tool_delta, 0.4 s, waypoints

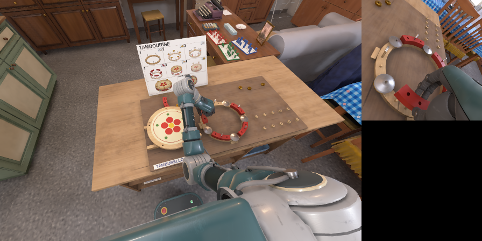R 123 590 419, 3 100 -3, 100 -3 -2, 18, tips 14 31 124, 24 64 125, 6 65 125, -10 43 55, -22 42 51. Base. Camera 680, 0 84 54, 100 0 0

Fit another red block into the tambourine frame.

R500501507500500500485t503521492i498488496m500491496r500500500l500500500
